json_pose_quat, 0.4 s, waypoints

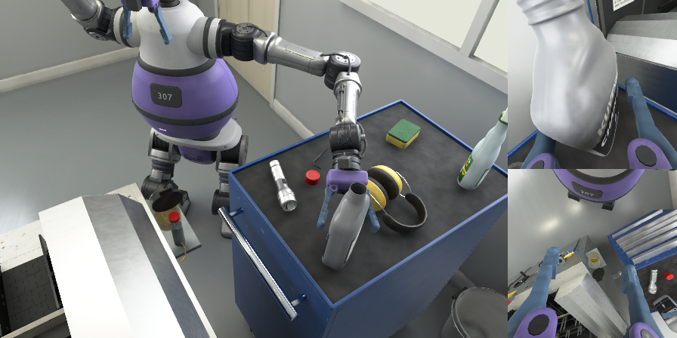R 303 56 1254, 0 0 -100, 0 100 0, 100. L 644 647 1064, 92 16 -36, 17 -98 0, 100. Camera 1166 556 1746, -67 -16 -72, -24 97 1
{"right": {"position": [0.303, 0.056, 1.254], "rotation": [0.000, 0.000, 1.000, 0.001], "gripper": 0.100}, "left": {"position": [0.644, 0.647, 1.064], "rotation": [0.050, -0.821, -0.072, -0.564], "gripper": 0.100}}

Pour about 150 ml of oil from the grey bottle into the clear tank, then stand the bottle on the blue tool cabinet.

{"left": {"position": [0.645, 0.647, 1.064], "rotation": [0.050, -0.821, -0.073, -0.564], "gripper": 0.060}}
